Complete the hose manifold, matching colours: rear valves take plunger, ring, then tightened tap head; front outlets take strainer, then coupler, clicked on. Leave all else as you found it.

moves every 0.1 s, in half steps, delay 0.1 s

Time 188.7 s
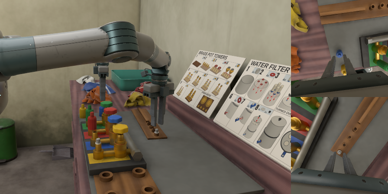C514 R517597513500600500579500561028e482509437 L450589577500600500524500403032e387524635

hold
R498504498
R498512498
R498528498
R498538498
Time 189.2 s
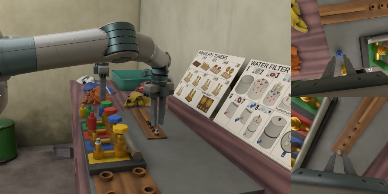C514 R517598513500600500579500561028e482510438 L450589577500600500524500403032e387524635

R498538498
R498528498
hold
hold
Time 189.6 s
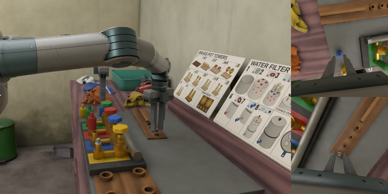C514 R517604513500600500579500561028e482513438 L450589577500600500524500403032e388524635

hold
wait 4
R497498495
hold
R499498496
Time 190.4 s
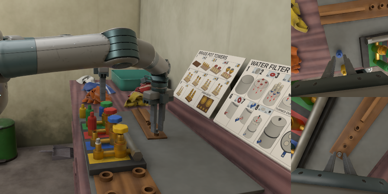C514 R517604513500600500579500561028e482513438 L450589577500600500524500403032e387524635

hold
hold
R498498498500500500481
hold
hold
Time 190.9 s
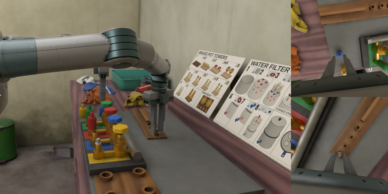C514 R517604513500600500579500561013e482513438 L450589577500600500524500403032e387524635

hold
R498488498
R497470497502500500495
R488450491502498500504
R471432481500494500500
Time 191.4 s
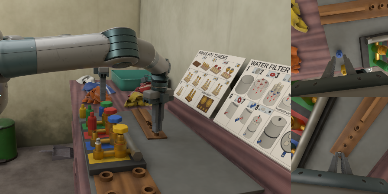C514 R517602513500600500579500561013e482511437 L450589577500600500524500403032e387524635

R448422466500490500500
R424416453500484500500
R406414442500482500500e486430423
R397414436500480502500e481428418
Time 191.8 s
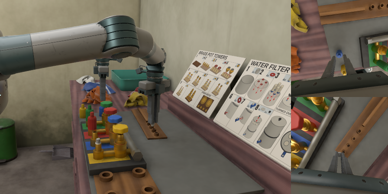C514 R509590508501600500575499566013e481501427 L450589577500600500524500403032e387524635

R392416431500478502500
R390422431500478502500
R388430430500478502500
R388438430500478502500
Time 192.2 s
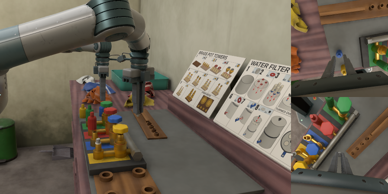C514 R492577497501600501567499574013e477490413 L450589577500600500524500403032e387524635

R388450430499478504500
R390466431497478503500
R390486431498478502500
R394506433500478502500e482492445
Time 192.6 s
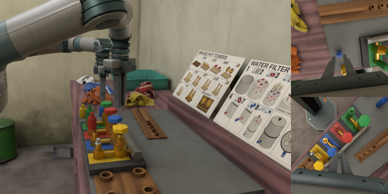C514 R475570486501600500558499582013e473485401 L450589577500600500524500403032e388524635

R405530440500480502500
R423552450500484502500
R446566466500488502500
R467572480
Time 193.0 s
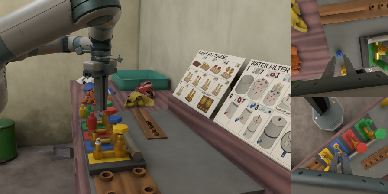C514 R461575477500600500549500587013e472487395 L450589577500600500524500403032e388524635

R484566490
R491552496
R495534497
hold
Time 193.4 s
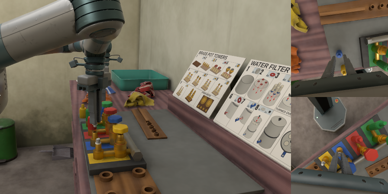C514 R459585475500600500547500588013e475492396 L450589577500600500524500403032e388524635

hold
hold
hold
R500500502 L498502500
R500504502 L498508500
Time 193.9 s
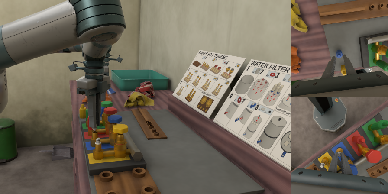C514 R459586475500600500547500588013e475493396 L450589577500600500524500403032e388524635

R500510502 L496520501
R500516500 L496532501
R498518500 L496540499
R498518500e505508507 L496540499
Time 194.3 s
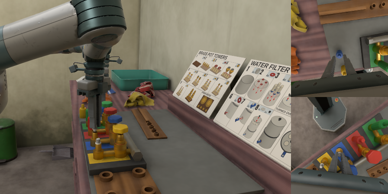C514 R459588476500600500547500588013e476494397 L449593577500600500524500403032e387526635

R498514500 L498530500
L498520498
hold
hold
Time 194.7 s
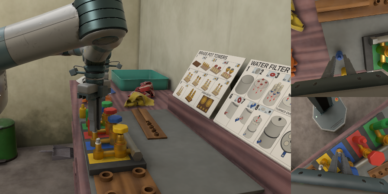C514 R459591476500600500547500588013e476494398 L449598577500600500524500403032e387528635

hold
hold
R498500500500500500511 L498498500500500500468
hold
hold
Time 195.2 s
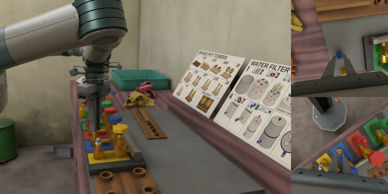C514 R459591476500600500547500588024e476494398 L449598577500600500524500403014e387528635

R498500498
R498490498 L498488498
R498474498 L498472498
R498452498e493490494 L501450488e511472494
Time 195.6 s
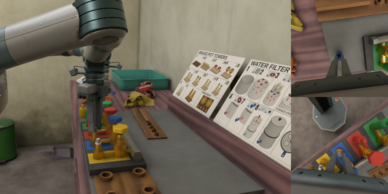C514 R459590476500600500547500588024e476494397 L449597577500600500524500403013e387528635

R498432498e483464486 L501430469
R508420490e477458476 L502414443
R526414477e470458461 L504406417
R550416458e468474440 L506402399
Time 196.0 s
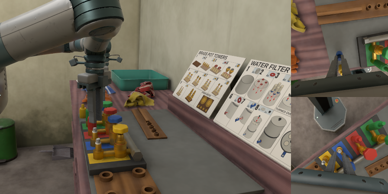C514 R460578475500600500547500588024e472488394 L450585571500600500524500403013e392521632

R577424439e466490423 L507404387
R596434425500500500540e467504417 L506408382
R606446417500500500540e468512421 L506414380
R611454414500500500540 L506422380
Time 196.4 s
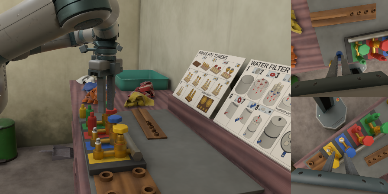C514 R474567465500600500547500588064e467487381 L452570552500600500524500403013e405511623

R612462412500500500526 L506432380
R614468413 L506444382e574452416
R614476413 L506458382e570458413
R614482413 L506474382e569468411
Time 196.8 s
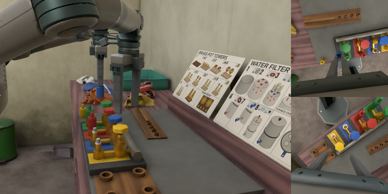C514 R493562451499600501547500588090e463491371 L453561534499600501524501403013e418503610

R614490413 L506486382e567478408
R611498414 L506498382e564484408
R608506417 L505506384
R596514427 L505514384
